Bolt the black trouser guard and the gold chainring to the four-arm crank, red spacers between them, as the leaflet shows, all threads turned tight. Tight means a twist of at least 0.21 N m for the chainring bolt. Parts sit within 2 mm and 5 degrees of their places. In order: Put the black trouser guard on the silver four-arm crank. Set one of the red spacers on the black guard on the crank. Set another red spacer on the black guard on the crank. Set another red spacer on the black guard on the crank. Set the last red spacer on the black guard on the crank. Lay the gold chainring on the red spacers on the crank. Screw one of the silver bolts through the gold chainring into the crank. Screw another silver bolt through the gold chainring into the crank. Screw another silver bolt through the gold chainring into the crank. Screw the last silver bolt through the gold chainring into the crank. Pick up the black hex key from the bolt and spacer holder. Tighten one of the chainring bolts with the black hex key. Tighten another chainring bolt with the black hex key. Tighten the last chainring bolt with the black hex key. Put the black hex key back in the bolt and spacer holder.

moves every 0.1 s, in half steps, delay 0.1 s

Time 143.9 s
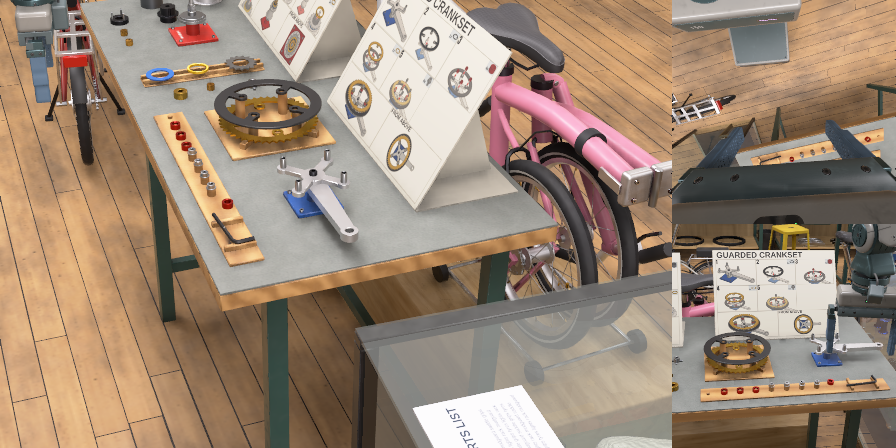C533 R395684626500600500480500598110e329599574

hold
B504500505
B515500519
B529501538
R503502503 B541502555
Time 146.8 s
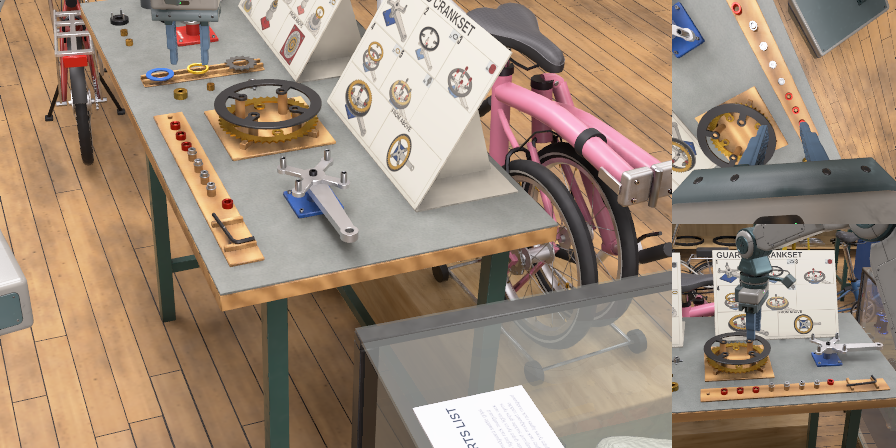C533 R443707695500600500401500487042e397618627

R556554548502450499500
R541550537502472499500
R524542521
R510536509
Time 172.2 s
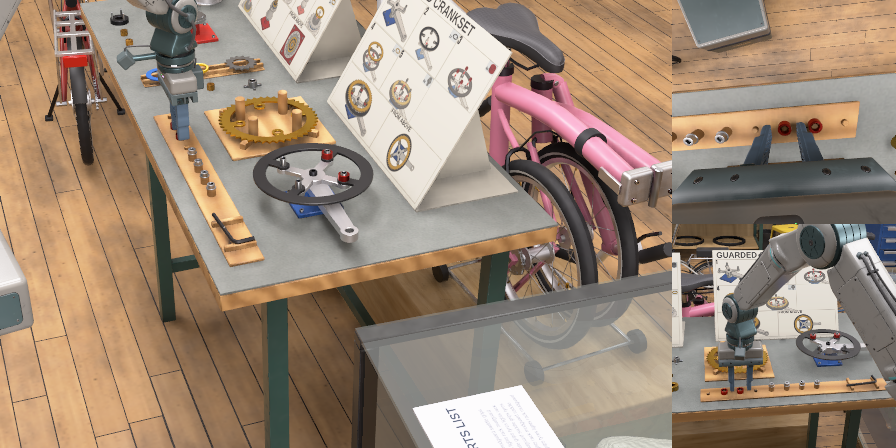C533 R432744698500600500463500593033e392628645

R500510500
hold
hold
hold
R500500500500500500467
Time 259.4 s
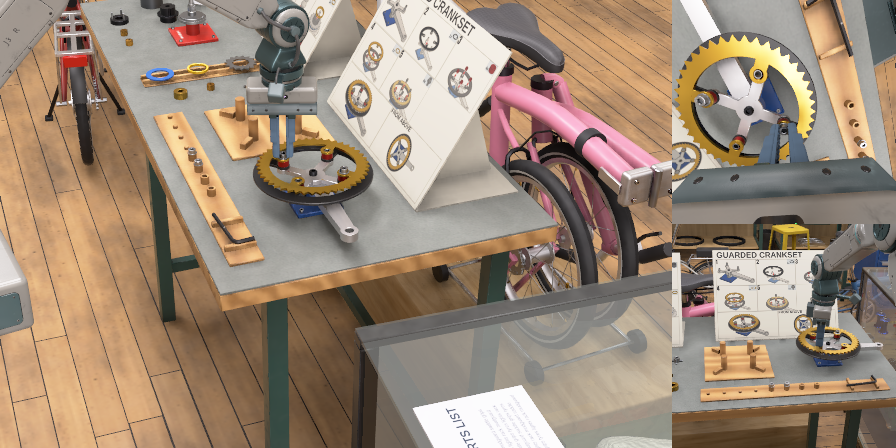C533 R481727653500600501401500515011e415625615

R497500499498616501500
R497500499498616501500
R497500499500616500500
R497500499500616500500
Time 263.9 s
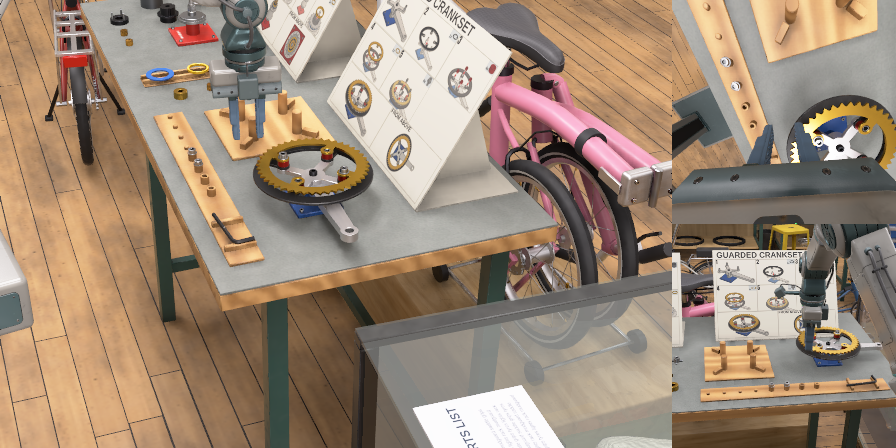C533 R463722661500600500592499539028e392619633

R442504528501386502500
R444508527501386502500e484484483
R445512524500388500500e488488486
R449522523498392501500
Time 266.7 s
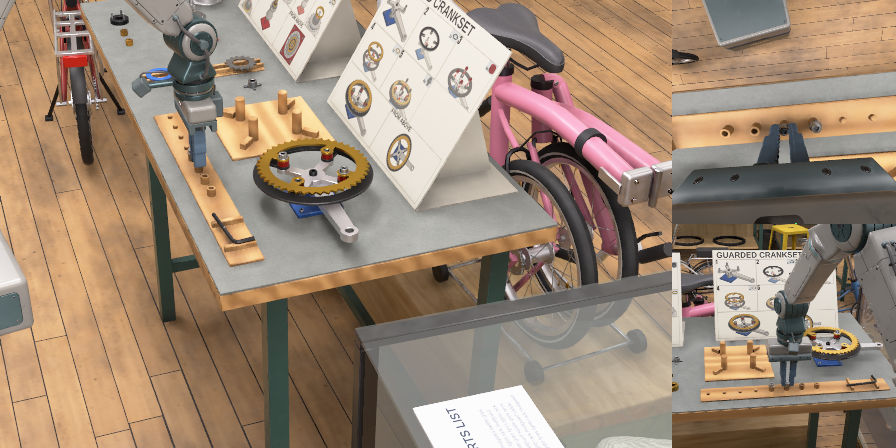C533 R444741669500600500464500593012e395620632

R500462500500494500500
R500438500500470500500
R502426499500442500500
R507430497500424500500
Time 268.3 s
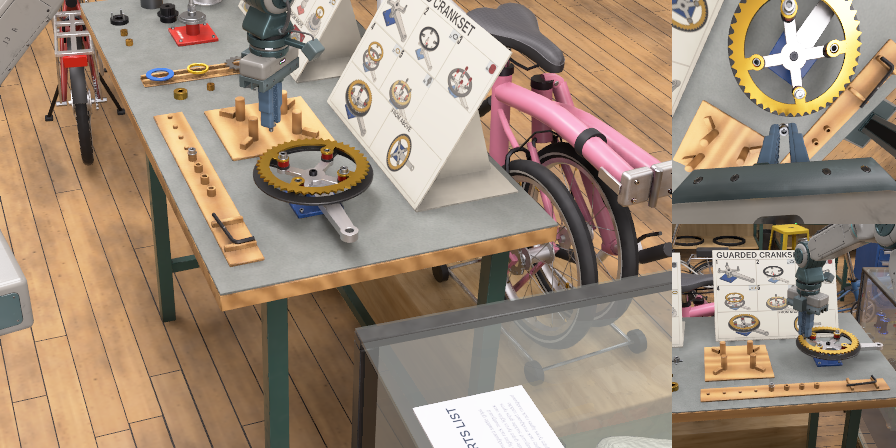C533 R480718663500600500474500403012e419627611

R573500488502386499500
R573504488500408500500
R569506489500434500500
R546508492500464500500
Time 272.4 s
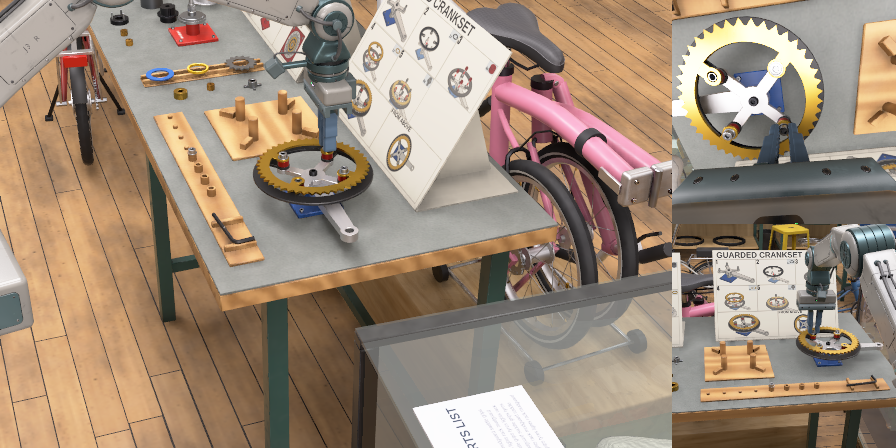C533 R500727660501600500487500599012e422640630

R499500498500624500500
R499500498500624500500
R499500498500626500500
R499500498500626500500
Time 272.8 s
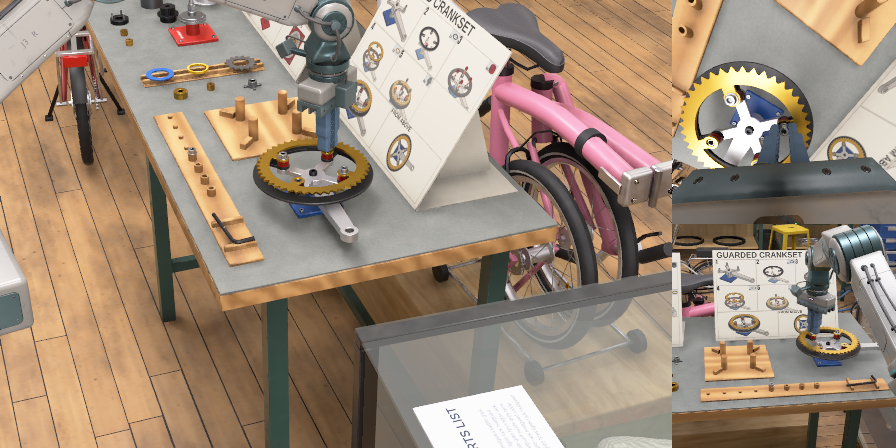C533 R500727660500600500570500572012e420642635

R499500498500624500500
R500500500500624500500
R500500500499624498500
R500500500499624498500e487516531
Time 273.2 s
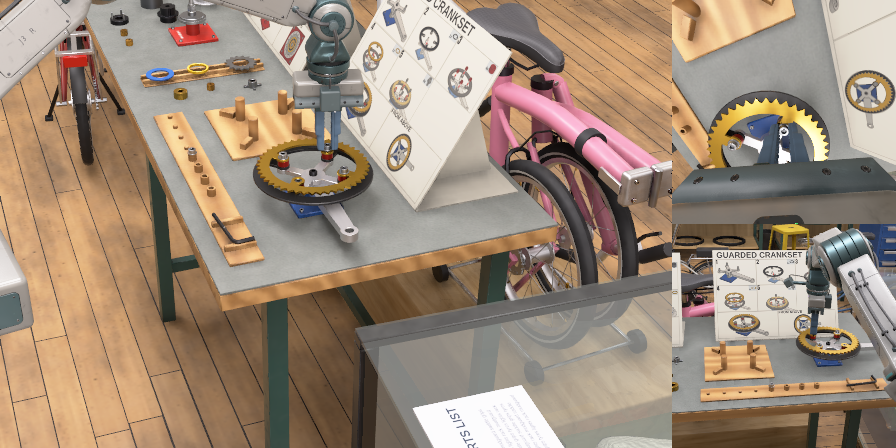C533 R499727660500600500599500490012e418645640

R500500500502624499500
R500500500502616499500
R500498500500574500500
hold
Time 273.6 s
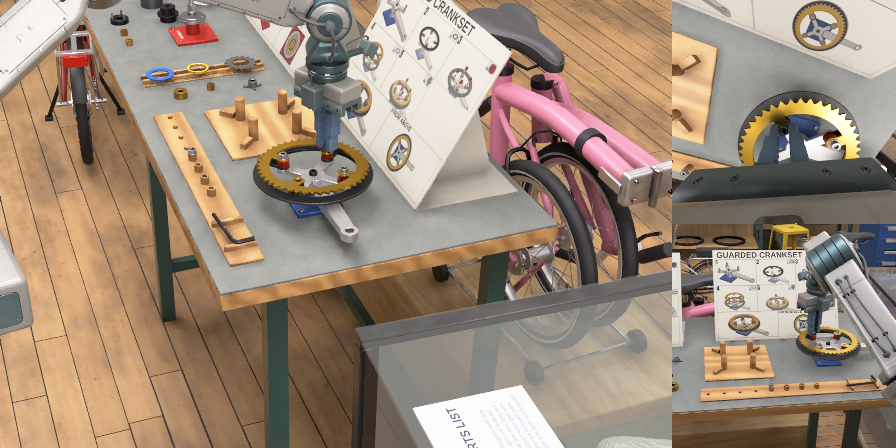C533 R499727660500600501559501419012e416647645

R502498499499504498500
hold
hold
R500498500500500500510
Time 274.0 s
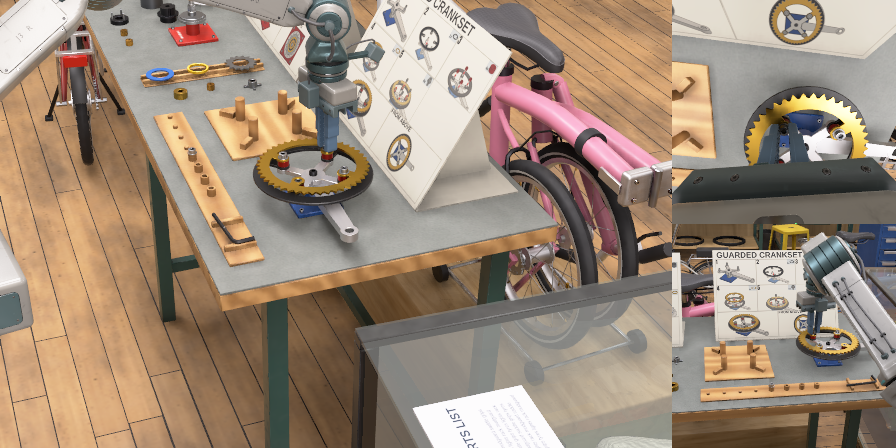C533 R499727660500600500555500416012e416647645

hold
hold
hold
R500502500500492500500
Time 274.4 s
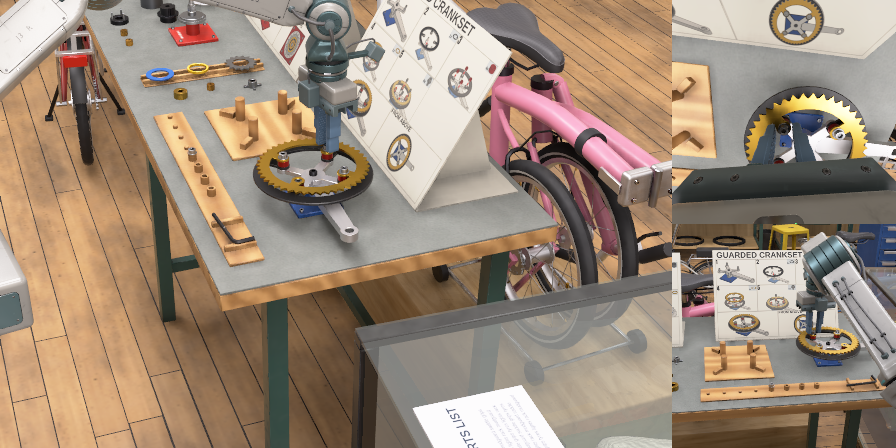C533 R499727660500600500555500416022e416647645

R500502500500450500500
R499500498498406501500
R499498498498382501500
R502498499500376500500
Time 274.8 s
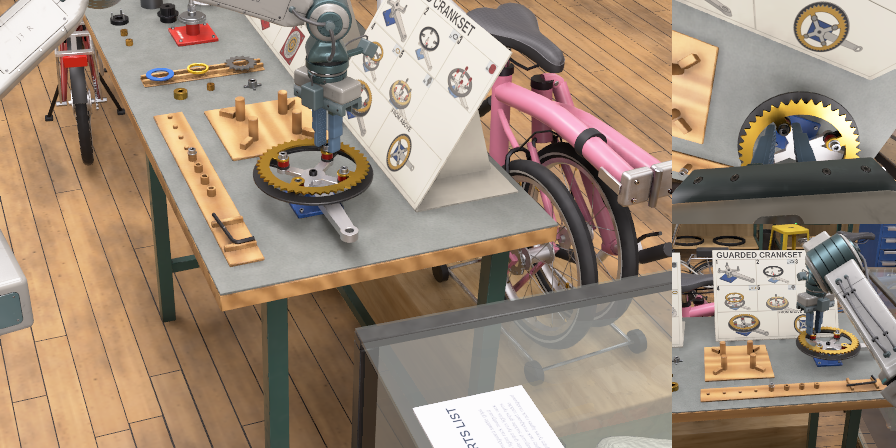C533 R499727660500600500586500448022e417645642

R502500499500374500500
R500498500500376500500e509490479
R498498501498376501500
R498500501498376501500
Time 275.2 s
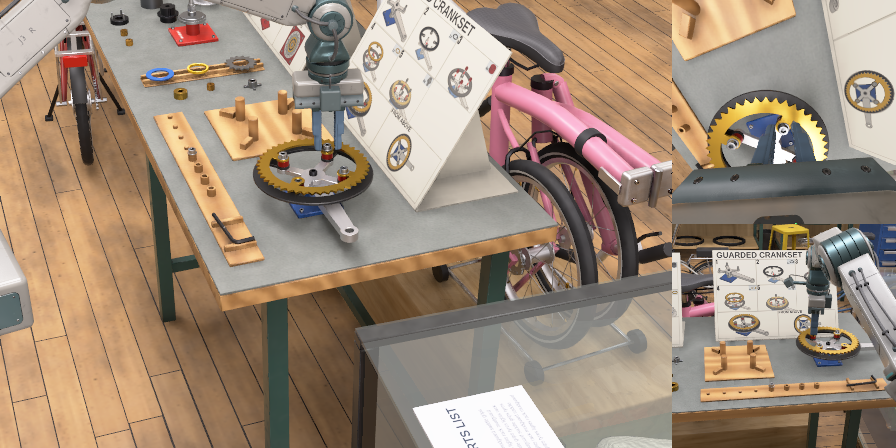C533 R499727660500600500594500535022e419643637

R502500499500376500500
R501500497500376500500
R500500500498376501500
R500498500498376501500
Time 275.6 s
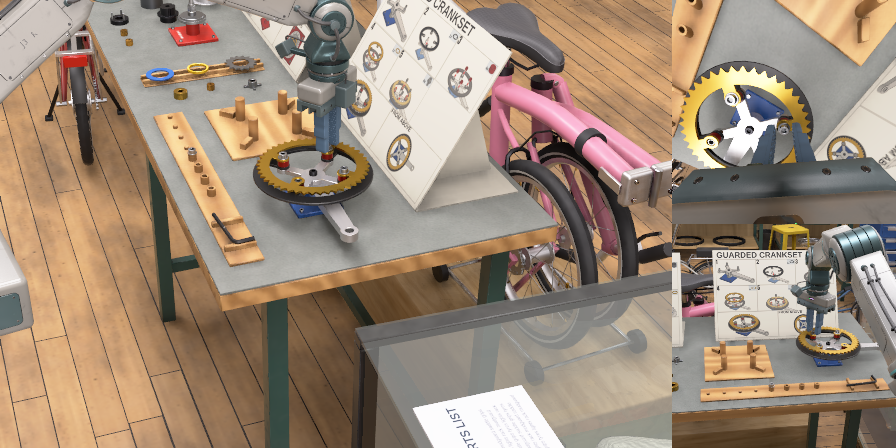C533 R500727660501600500531500595022e421641631

R500498500500376500500
R500498500500376500500
R498500501498376501500
R500500500498376501500
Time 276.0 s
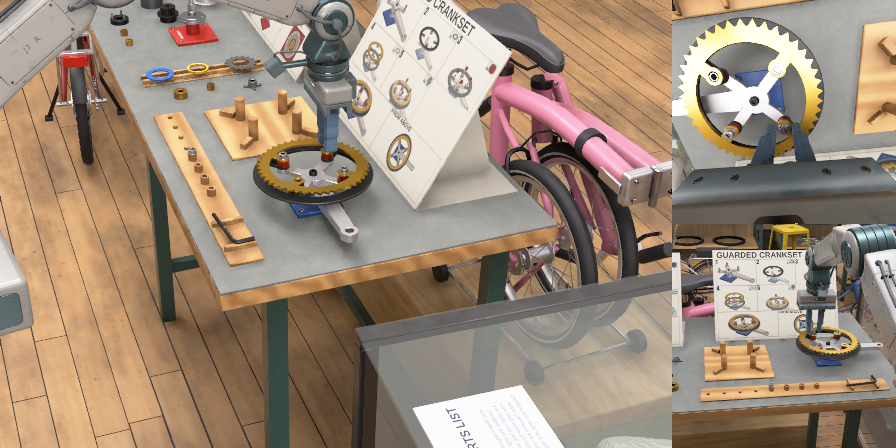C533 R500727660501600500445500584022e424640625

R500500500500376500500
R499500498500376500500
R500500500498374501500
R500500500498374501500
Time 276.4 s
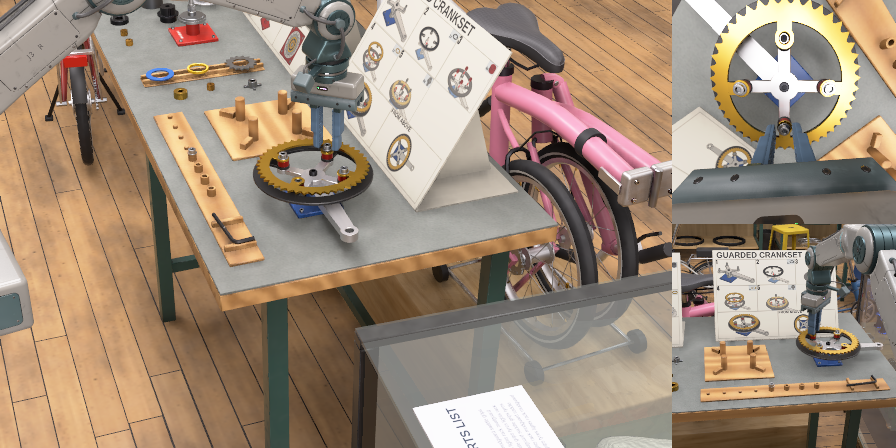C533 R499727660501600500400501510022e427639620

R500500500500376500500
R499500498500376500500
R500500500500376500500
R500500500500376500500e511504480
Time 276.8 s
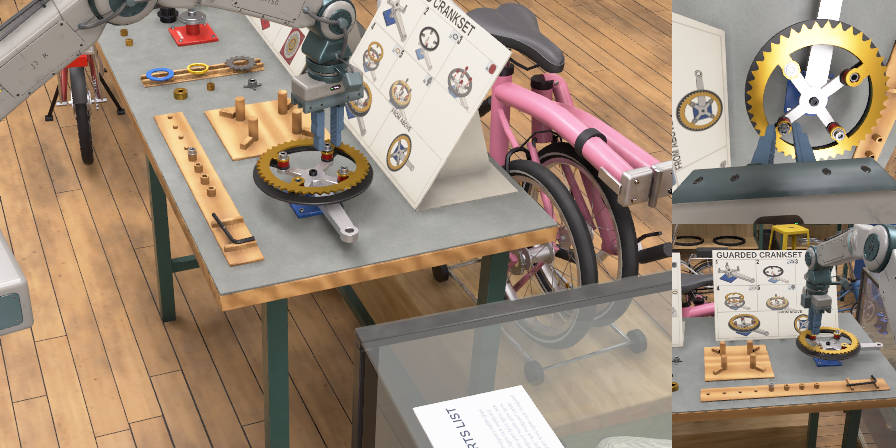C533 R500726660500600500431500428022e430640614

R500498500500376500500
R498498501500376500500
R500500500500376500500
R500500500500384500500
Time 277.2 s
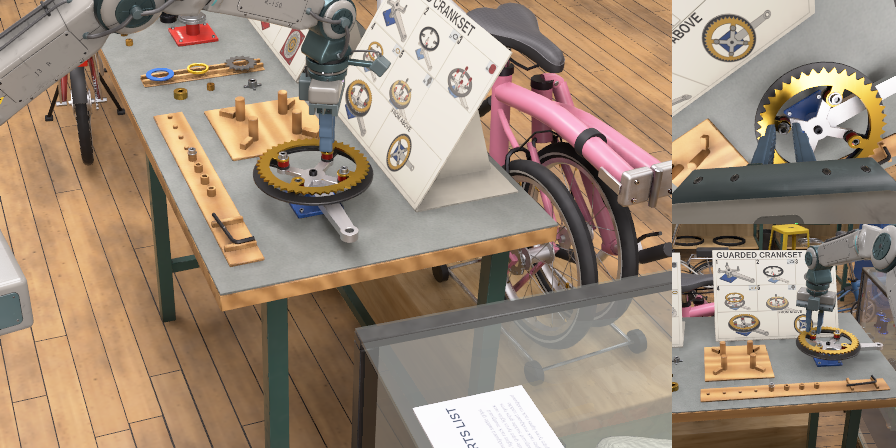C533 R499726660500600500513500401022e432642609

R500500500500426500500
R500500500500470500500
hold
hold
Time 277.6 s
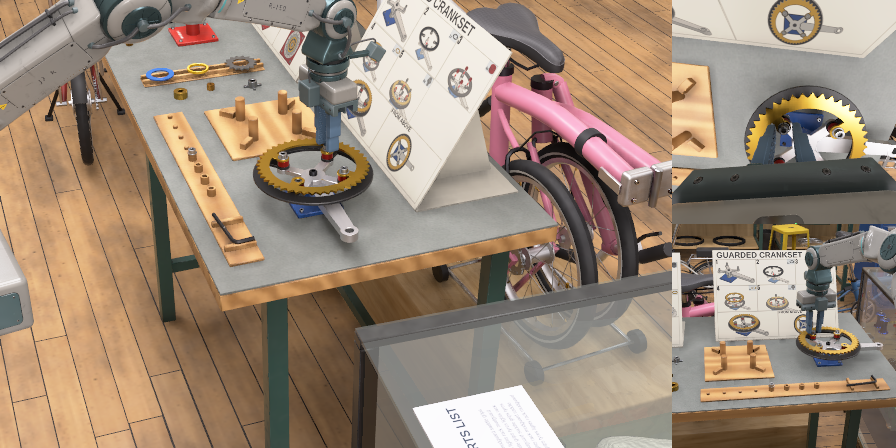C533 R500726660500600500555500416022e434643607

R500500500500502500478
hold
hold
hold
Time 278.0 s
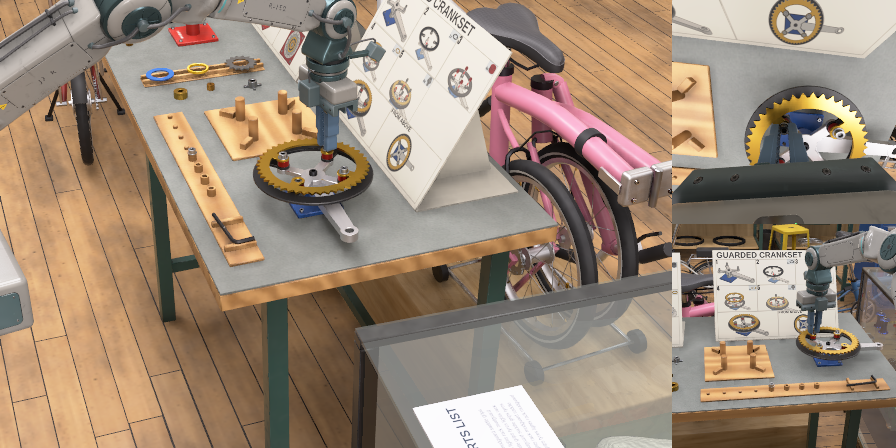C533 R500726660500600500554500416011e434643607

R500498500500508500500
R500500500500550500500
R500500500500596500500
R500500500500618500500
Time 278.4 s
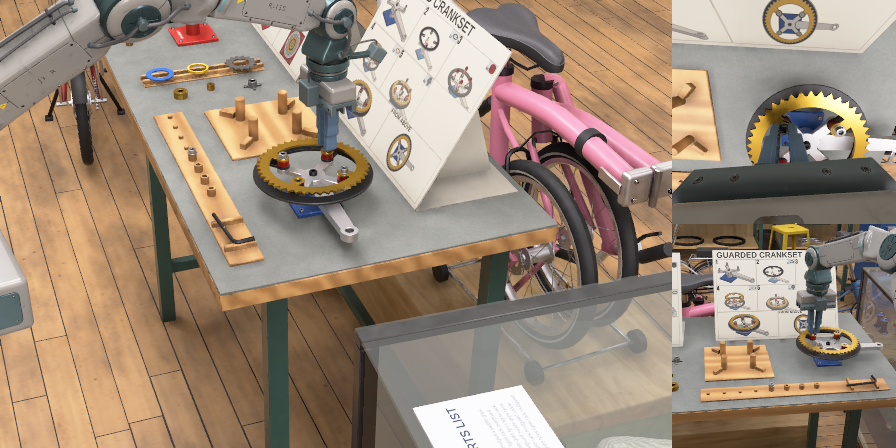C533 R499726660500600500533500406011e433642609

R500500500500624500500
R500500500500624500500
R500500500500624500500
R499500498500624500500
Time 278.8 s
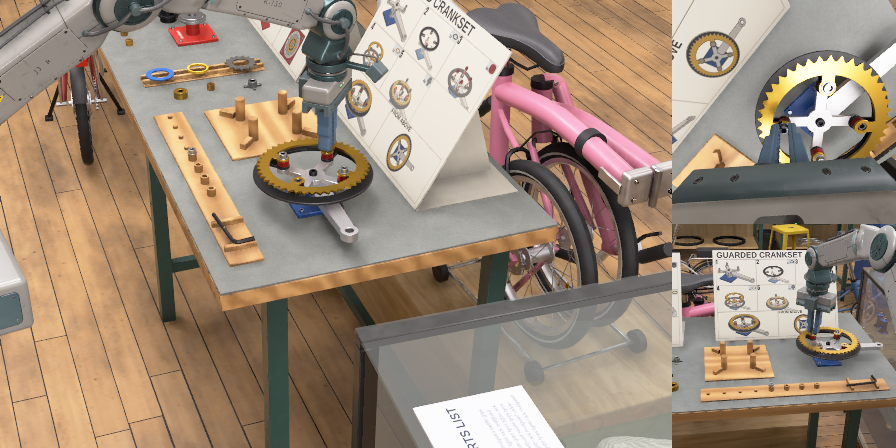C533 R499726660500600501448501415011e430640614

R499500498500624500500
R499500498498624501500
R499500498498624501500
R499498498500626500500
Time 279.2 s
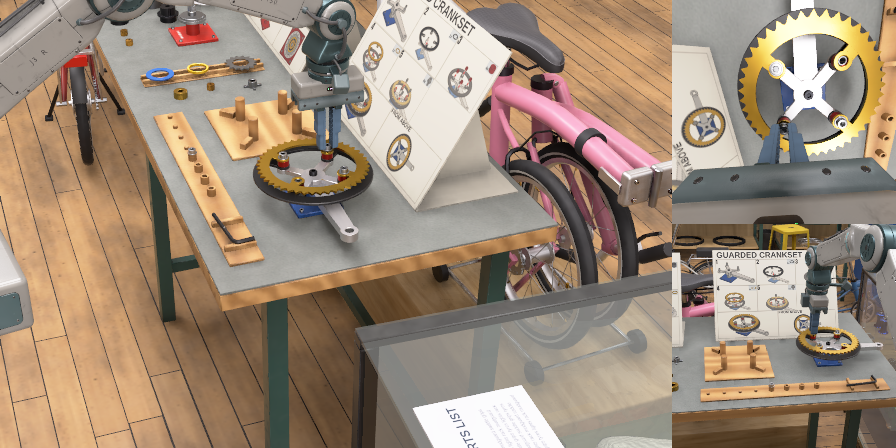C533 R500726661500600500401500487011e427639620

R499498498500626500500
R499498498500624500500
R499498498500624500500
R499498498500624500500
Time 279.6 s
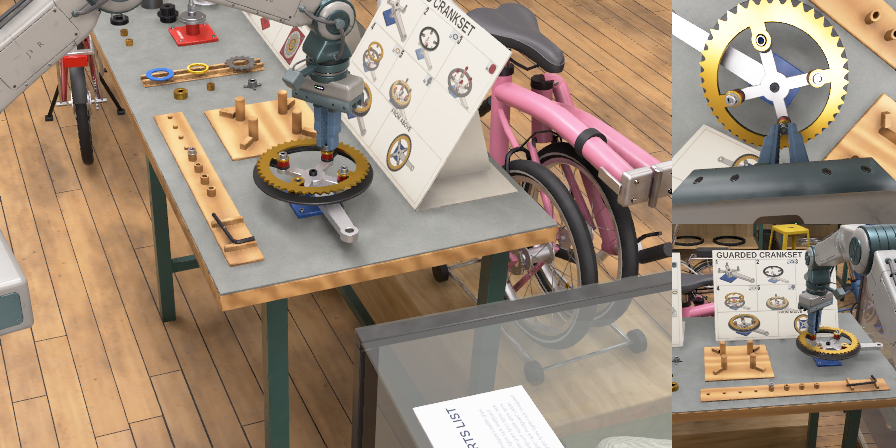C533 R500727660500600500428500570011e424639625

R499498498500624500500
R499498498500624500500
R499498498500624500500
R499498498500624500500
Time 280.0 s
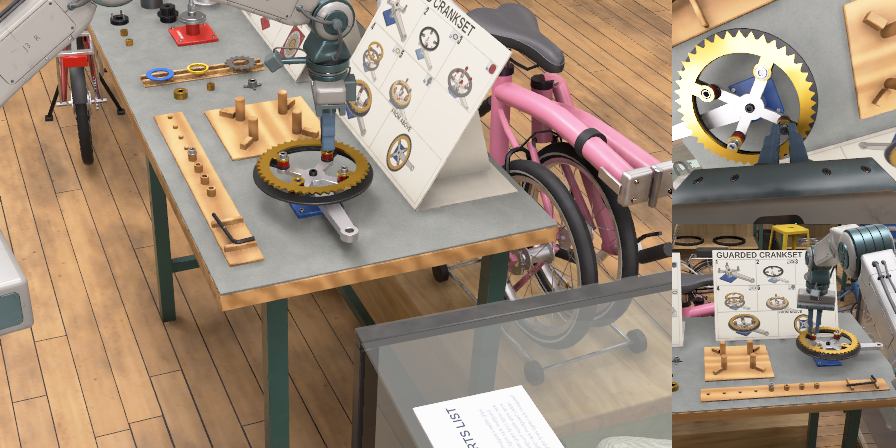C533 R500727660500600500510500600011e421640631

R499498498500624500500e486510534
R499498498500624500500
R500498500500624500500
R500498500500624500500
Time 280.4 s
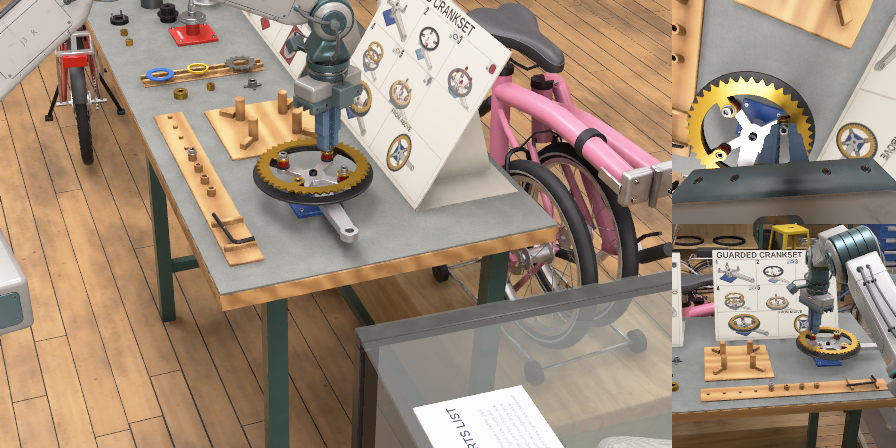C533 R500727660500600500584500554011e419643637

R500498500500624500500
R500498500499624498500
R500498500501624497500
R500498500501626497500
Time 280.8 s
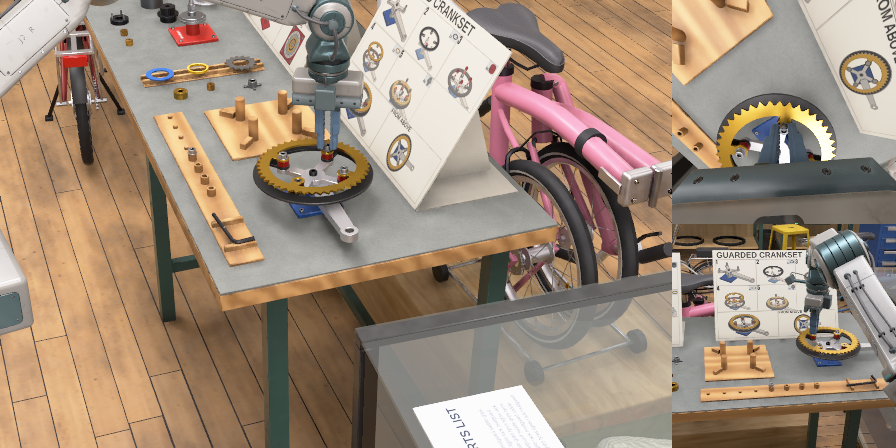C533 R499727660500600500595500468011e417645642

R500498500500618500500
R500498500500574500500
R500498500500528500500
hold
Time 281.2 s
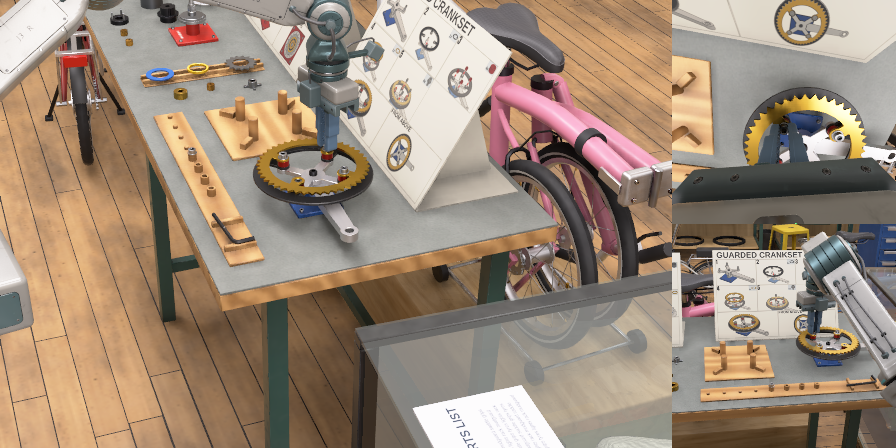C533 R499727660500600500555500416011e416647645

hold
R500498500499500498511
hold
hold
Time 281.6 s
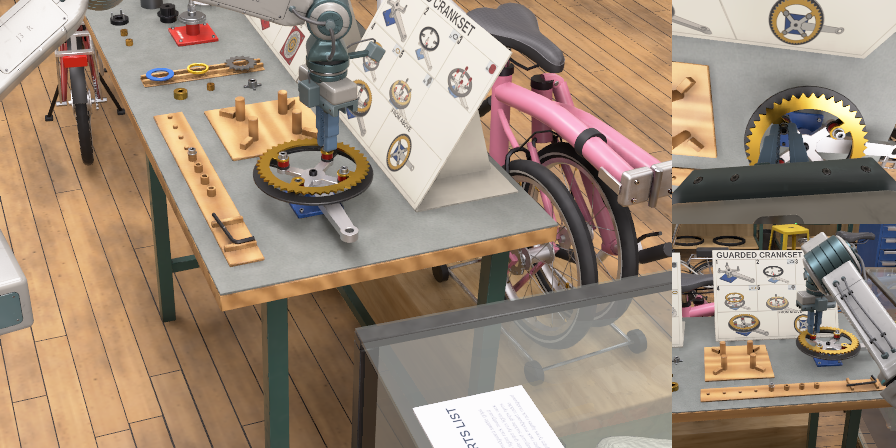C533 R499727660500600500554500416021e415647645

hold
R500502500500492500500
R500500500500450500500
R499500498501404502500
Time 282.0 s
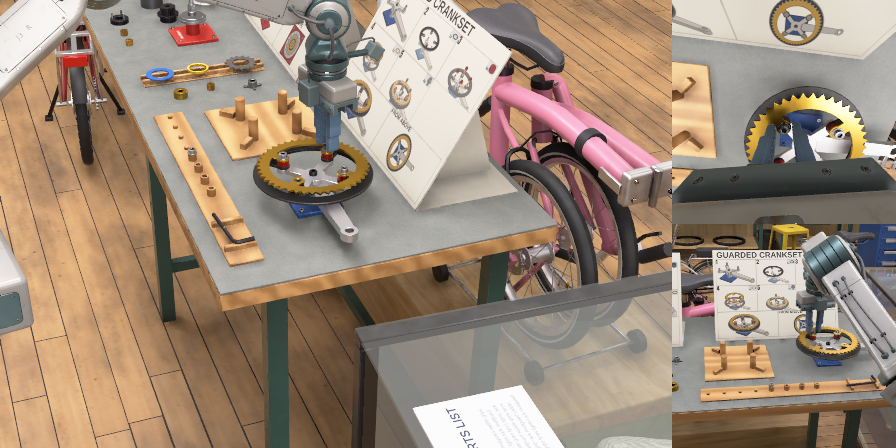C533 R499727660500600500559500419022e416647644

R499500498498380501500
R499500498498376501500e507490480
R500500500500376500500
R502498499500376500500
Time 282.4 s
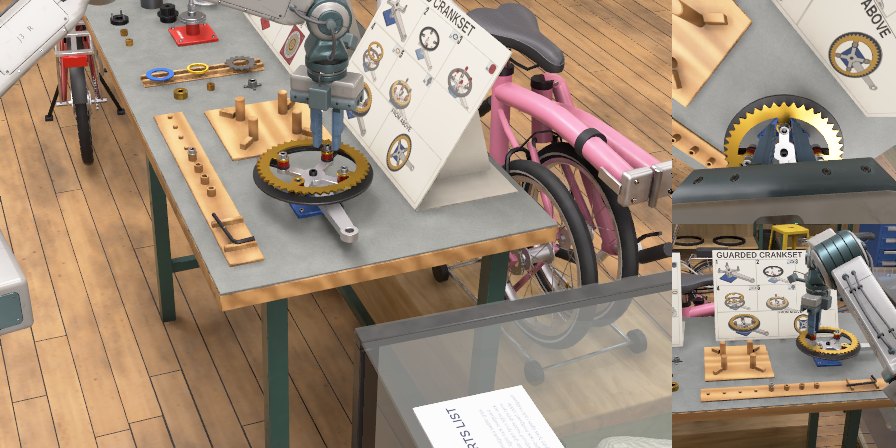C533 R499727660500600500600500491022e418644640

R502498499498376501500
R500500500498376501500
R500500500500376500500
R499500498501376502500
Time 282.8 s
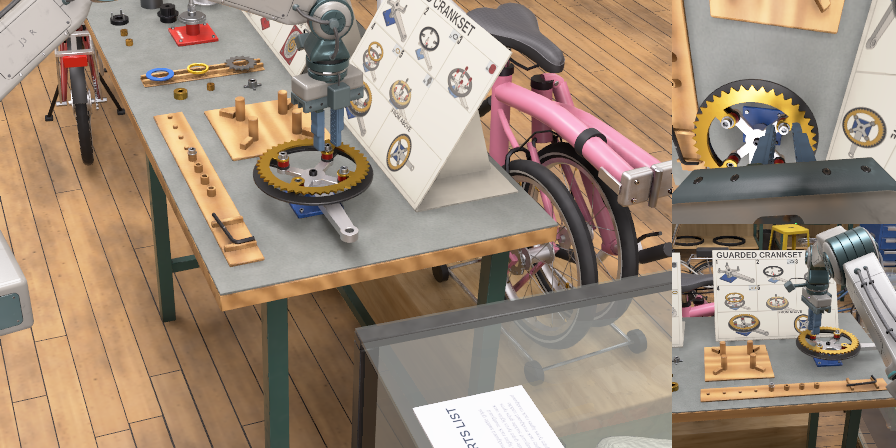C533 R500727660500600500569500572022e420641634

R498500501498376501500
R500500500498376501500
R500498500500376500500
R502500499500376500500
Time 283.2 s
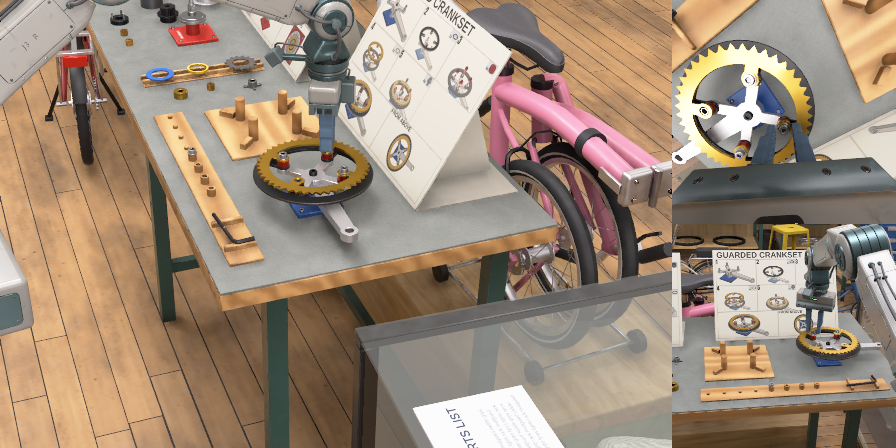C533 R499727660500600500487500599022e423640628

R500500500500376500500
R498500501498376501500
R500500500498376501500
R500500500500374500500e511500480
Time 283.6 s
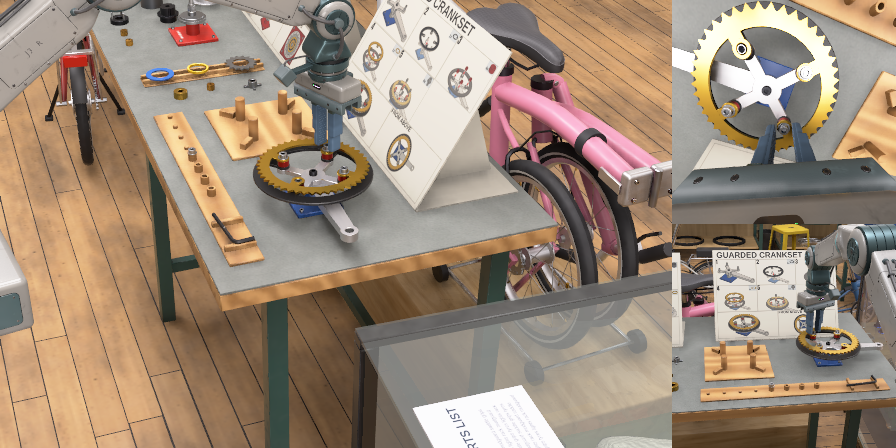C533 R499726660500600500415500552022e425640622

R500500500500374500500
R499500498500376500500
R500500500498376501500
R500500500498376501500
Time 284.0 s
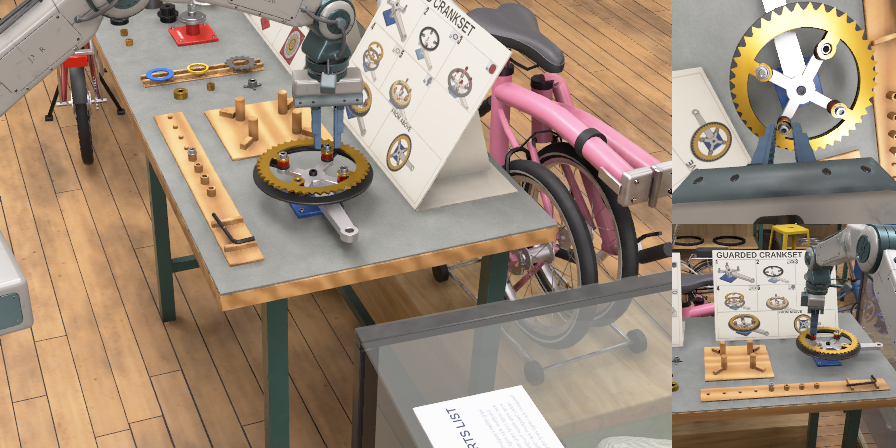C533 R500726660500600500406500465022e428640618

R500500500500376500500
R500500500500376500500
R500500500500376500500
R498500501500376500500
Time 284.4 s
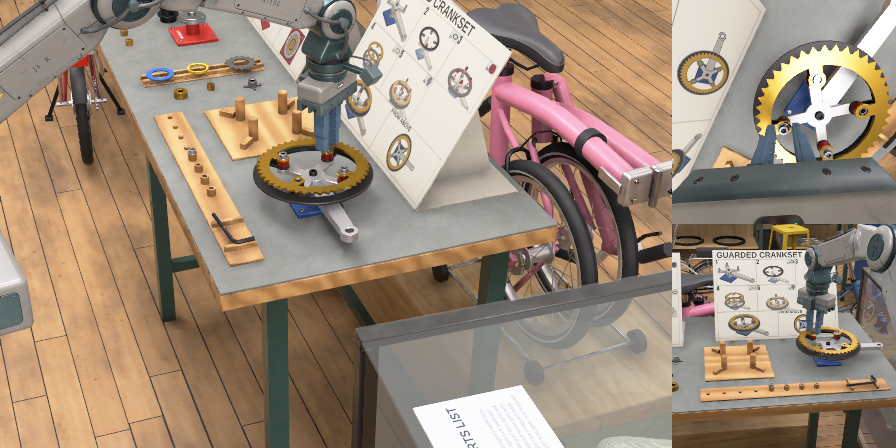C533 R500726660500600500469500405022e431641612

R499500498500376500500
R500500500501384502500
R500500500501426502500
R500500500500470500500
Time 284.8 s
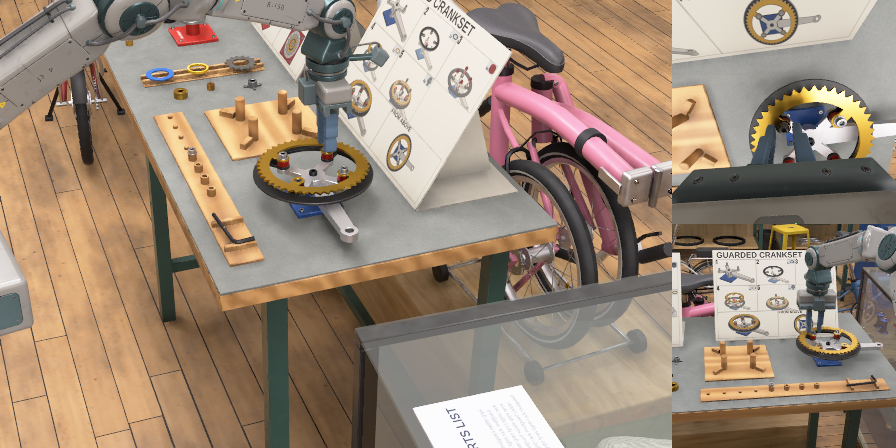C533 R499726660500600500550500413022e434643607

hold
hold
R501500502500502500478
hold
